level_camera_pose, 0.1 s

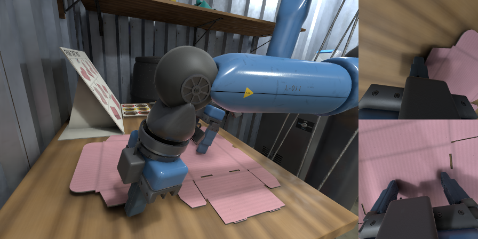R 64 229 471, -34 93 -12, -34 -1 94, 93. L -58 231 217, -30 95 7, -56 -24 79, 0. Base. Camera 1068, 2 32 95, 100 -7 0
R516557368466593488466499594093 L486558304470595507444476579000 B500500500

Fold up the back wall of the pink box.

R516561368467594491466496594094 L486558304462585536432448552000
